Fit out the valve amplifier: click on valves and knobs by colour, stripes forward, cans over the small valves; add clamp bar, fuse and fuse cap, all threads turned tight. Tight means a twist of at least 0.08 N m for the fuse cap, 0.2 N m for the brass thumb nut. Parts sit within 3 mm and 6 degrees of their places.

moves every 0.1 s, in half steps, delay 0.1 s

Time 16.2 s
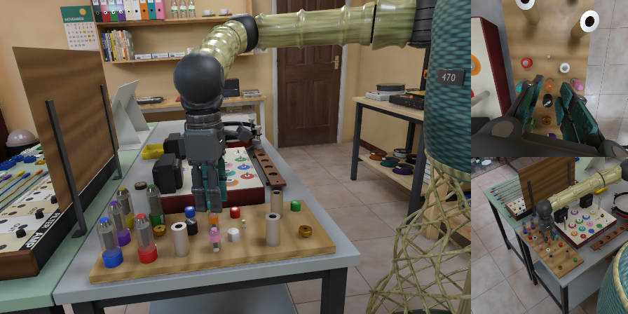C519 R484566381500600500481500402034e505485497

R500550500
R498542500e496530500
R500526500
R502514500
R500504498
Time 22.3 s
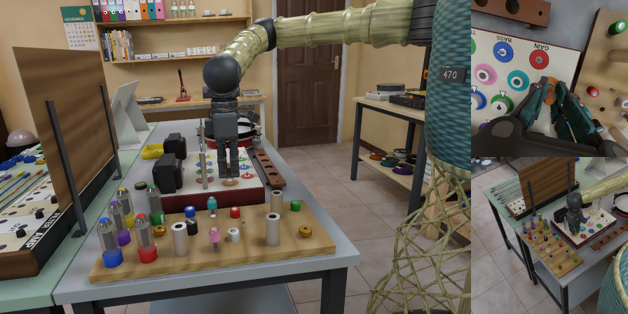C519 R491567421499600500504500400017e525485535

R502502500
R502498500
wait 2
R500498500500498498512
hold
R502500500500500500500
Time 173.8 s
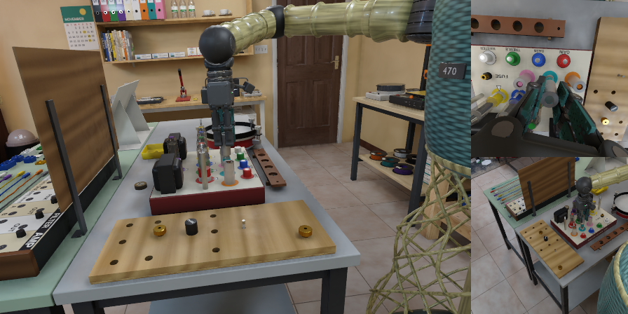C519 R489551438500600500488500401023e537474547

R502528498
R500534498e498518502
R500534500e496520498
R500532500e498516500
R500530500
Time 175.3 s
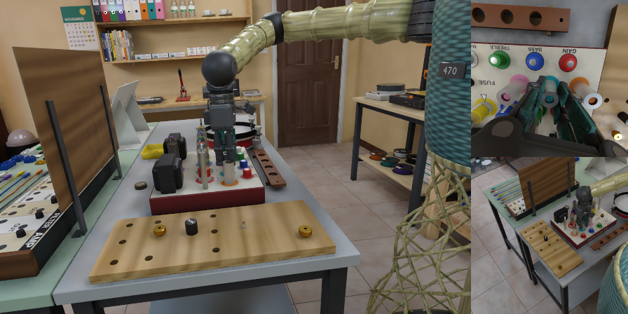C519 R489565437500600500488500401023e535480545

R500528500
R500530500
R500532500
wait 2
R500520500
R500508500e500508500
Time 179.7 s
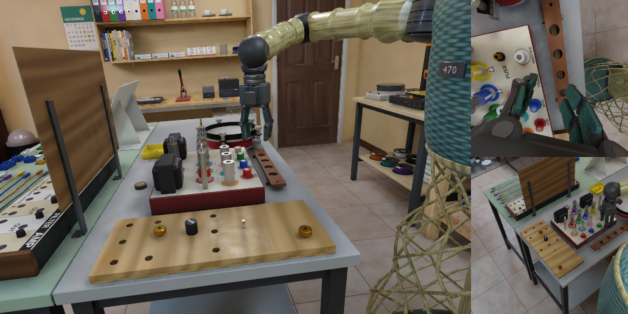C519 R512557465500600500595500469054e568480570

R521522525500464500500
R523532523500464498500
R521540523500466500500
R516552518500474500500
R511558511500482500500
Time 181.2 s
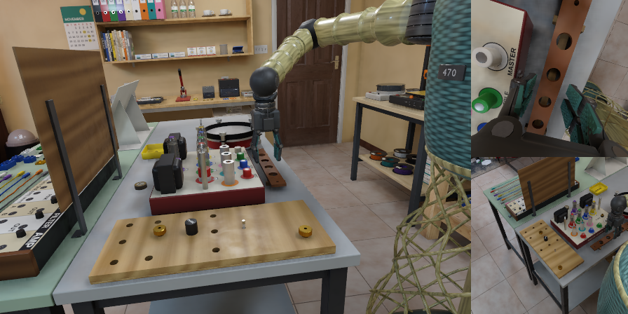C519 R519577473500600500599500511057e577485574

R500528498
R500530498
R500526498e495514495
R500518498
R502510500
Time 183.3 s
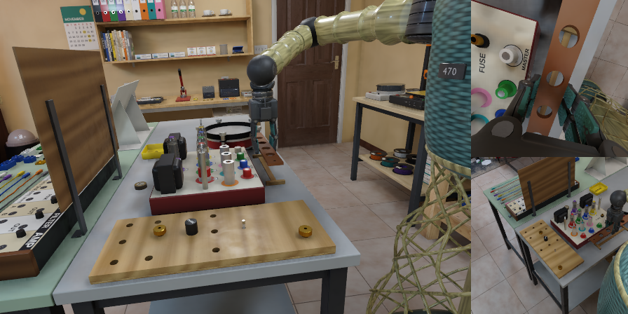C519 R517566472500600500599500511041e576483573

R443420471
R433430468
R428436465
R424442463500498500500
R420448462e436474458
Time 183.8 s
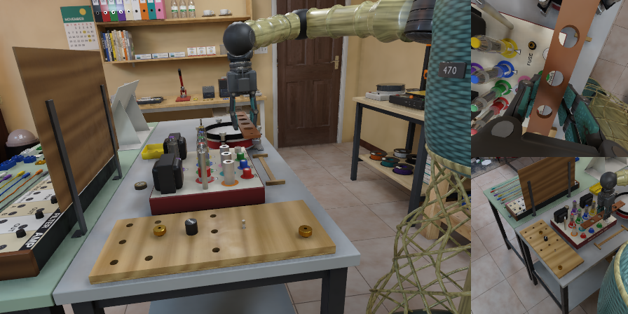C519 R501546464501600500599499511041e563475566

R418454460e435478454
R418462460e437480452
R426474463e443486455
R435488468
R454514478
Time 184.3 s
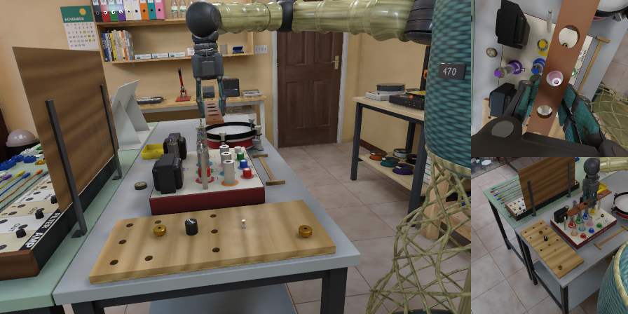C519 R479534454501600500599499512041e546469554

R473536487
R489538495
R498530500
R502520500
R502510500
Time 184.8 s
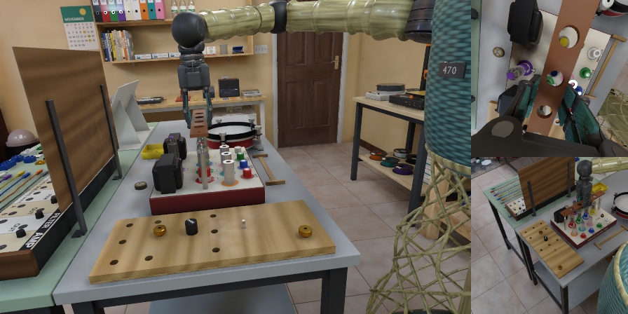C519 R471541450501600500599499512041e540470549

hold
R502500498
R502500498
hold
hold
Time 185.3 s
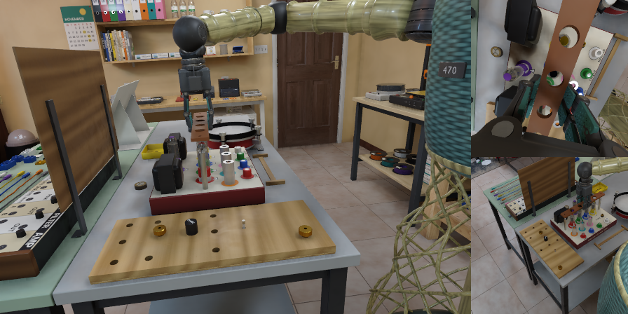C519 R472543450500600500599500512041e540470549

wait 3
R500506500e500508500
R500512500e500514502
R500512500500498500500e500512502
R500510500e500502500
R502512498
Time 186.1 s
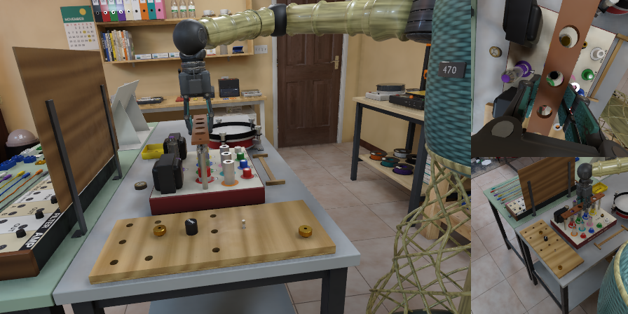C519 R472546451501600500599500513041e540472549

R500510498
R500508500
hold
hold
hold
hold
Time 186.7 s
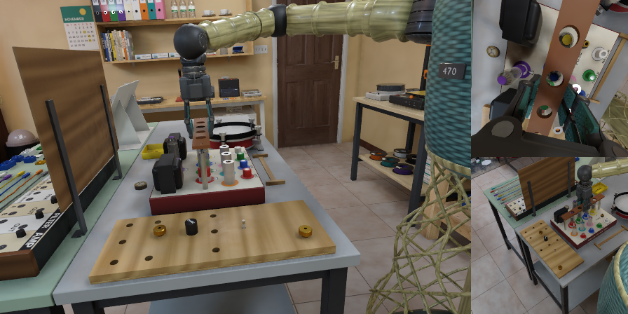C519 R472548451500600500599500513041e539473549

R500508498
R500516498
R500518500
R500512500
R502506500
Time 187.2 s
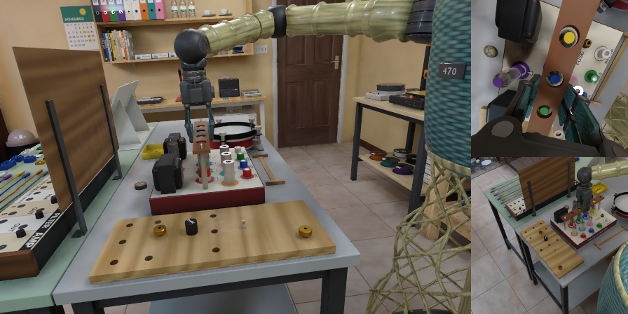C519 R472551451501600500599499513041e539474549

hold
hold
R500502498500500500511
hold
hold
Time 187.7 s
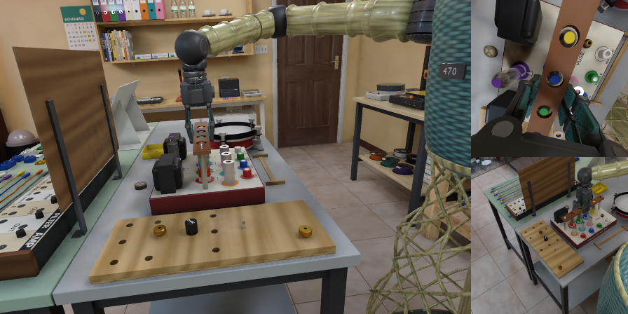C519 R472551451500600500599500513046e539474549

hold
hold
hold
R500480500
R500460496e502488500
R498442484500496500500e495484493
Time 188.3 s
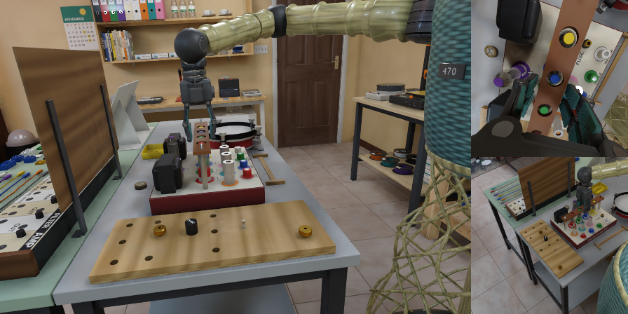C519 R471549451500600500599500513052e539473549

R494438467500490500500e482478480
R485452438500482500500e462476459
R480474413500474500496e443486439
R477494401502468500500e434492426
R478506399500466500494e435496420
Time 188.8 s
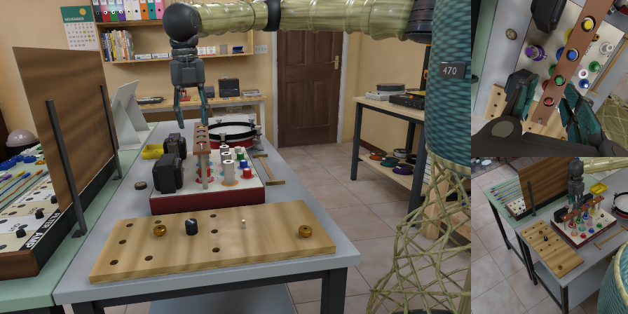C519 R468537436500600500596500529048e532468541

R478510399500468500500e441500423
R475508400500468502496e443502419
R478512399500468502500e446504415
R478516399498468500500e451508418
R477524403498468500500e455514418
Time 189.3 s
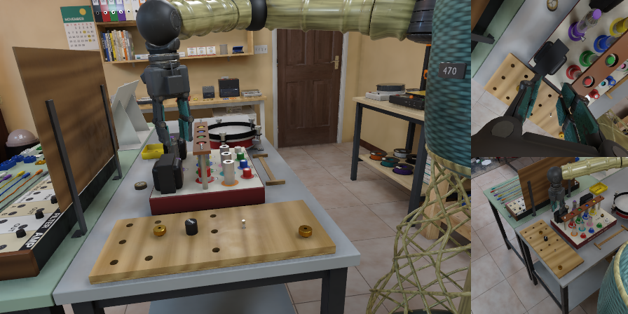C519 R462540408500600501582499557039e515468518

R479536407498470502500e459520419
R480550413500472502500e465528423
R483560421500474502500e468534426
R487576438500480500500e477540441
R491582459498486502500e485544460
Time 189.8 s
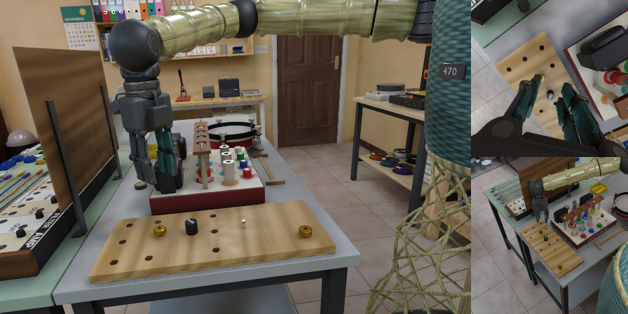C519 R457553384501600501564499577039e504474495

R494578479498492502500e491544477
R499568492e495536487
R500552498e497524494
R502536500e498520496
R500516502e500508500
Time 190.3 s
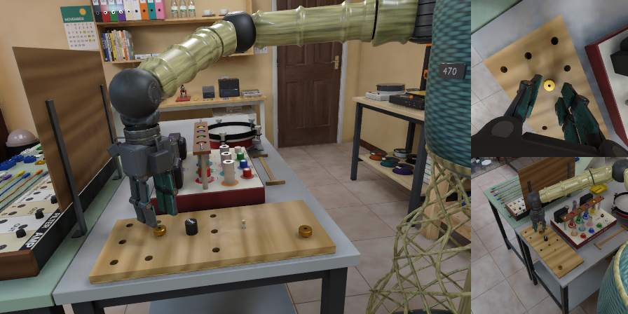C519 R456571380500600500560500580039e501485488

R502510500e498508502
R500504500
R500506500
hold
hold
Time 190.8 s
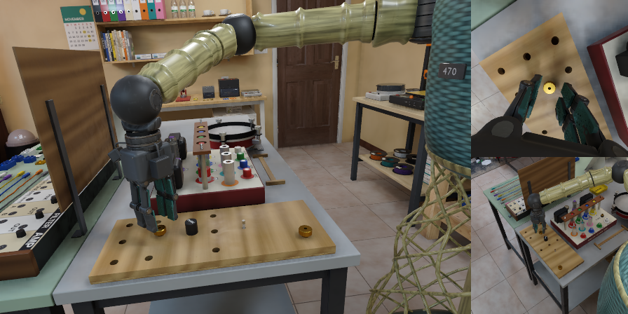C519 R456573380500600500560500580039e501486488

hold
R500512500
R500524500
R500526500
R500522500
R500516500
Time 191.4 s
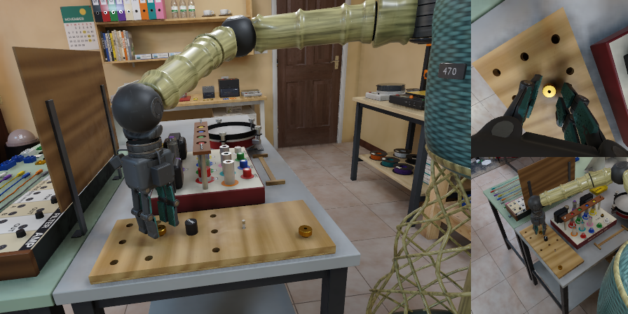C519 R456577380500600500560500580039e501488487

R500510500e498510496
Re500508500
R500500500500498500500
hold
R500500498
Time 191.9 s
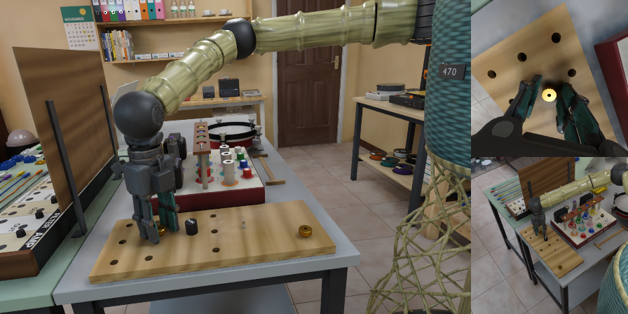C519 R455580380500600500560500580039e501489487

R500500498500500500476
hold
hold
hold
hold
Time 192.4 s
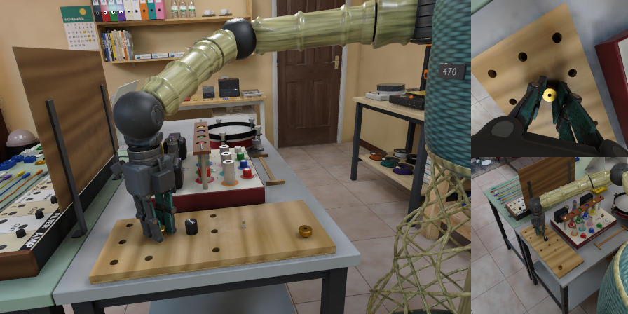C519 R455580380500600500559500580021e501490486

R500500500500500500492
hold
hold
R500478500
R502452502e499476510
R503424512500498500500e505466523
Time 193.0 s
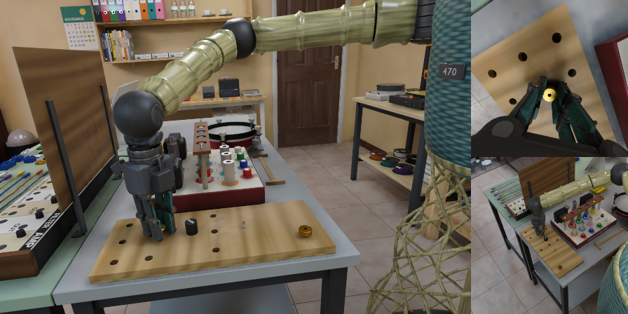C519 R455579380500600500559500580021e501488487

R503410527500494500500
R505408547500490500500e516448548
R506412565500486498500e525456565
R511426580500482498500e531466576
R511438592502478498500e535470579
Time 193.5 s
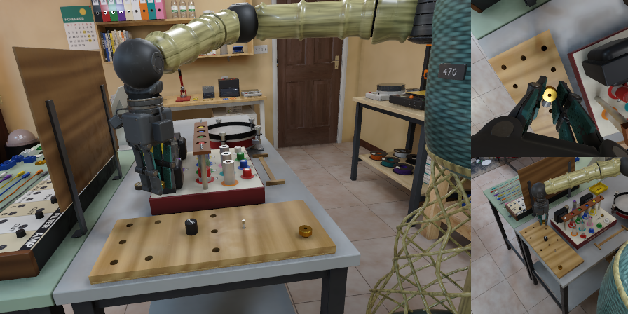C519 R456556390500600499554501584021e505477498

R512454600502478498500e542478586
R512462604500476498500e546486586
R511470608500476498500e552492589
R511474608500476500500e554494585
R513476608500476500500e559494583
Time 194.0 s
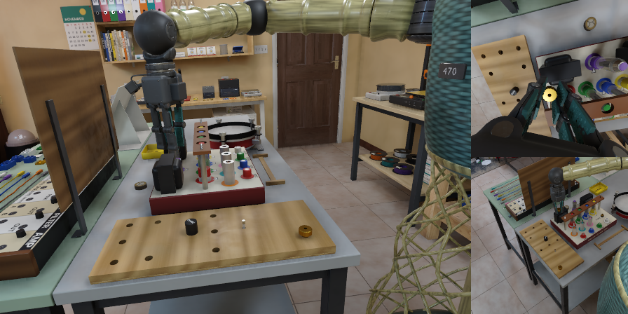C519 R459543417500600500535500594021e517471522

R514476606500476498500e559496577
R513476608502476498500e562498574
R514476606502476500500e564498570
R514474606500476500500e568498568
R514474606500476498500e565504562
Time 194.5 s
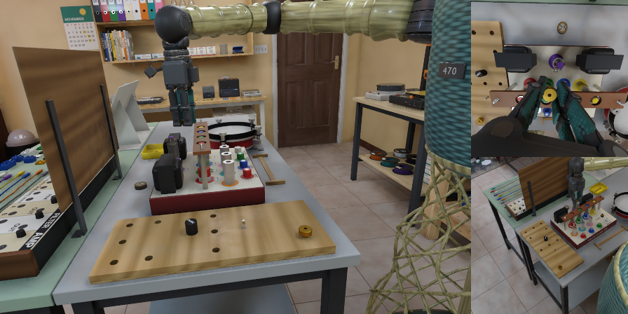C519 R463537447499600500512500599021e534471544

R514476606502476498500e566506558
R512478606502476500500
R512484600500478500500
R512488590500480498500
R508514565502484498500
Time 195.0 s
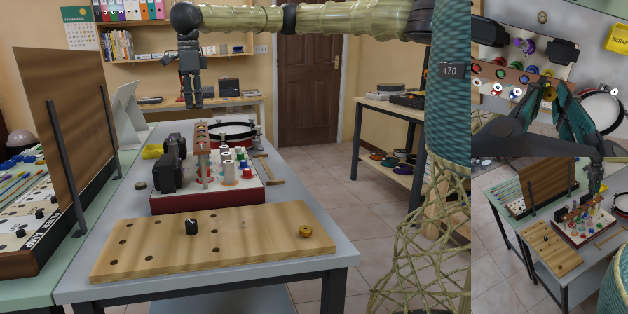C519 R466531476499600499489501599021e553471560

R505538541502490500500e526522519
R502544516
R502534504
R500520498
R502510498
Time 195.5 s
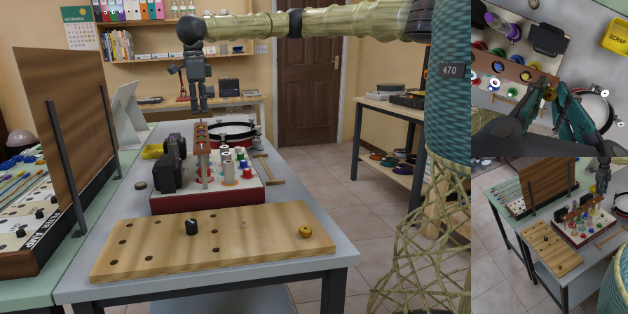C519 R467539486500600500481500598021e559475564

R500504498
R500502498
hold
hold
hold
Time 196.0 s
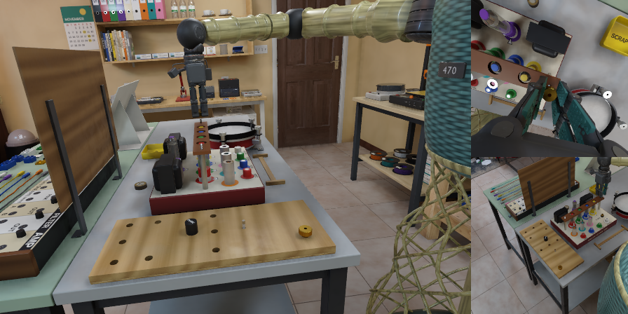C519 R467541486500600500481500598021e559475564

hold
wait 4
R500504498
R500508498
R500510498
R502508500
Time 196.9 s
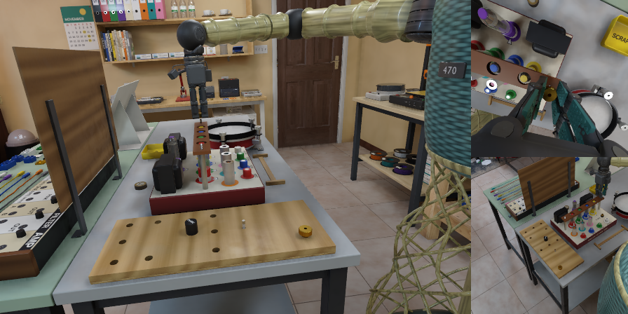C519 R467542486500600500481500598021e559476564

R502510500
R500512498
R500508498
hold
hold
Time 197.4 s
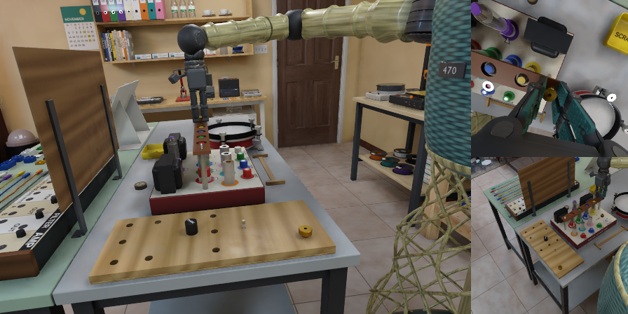C519 R467545486500600500481500598021e559476564

hold
hold
R500504498500500500504
R500508500500506500500
R500506500500542500500
R500506500500582500500e500506500
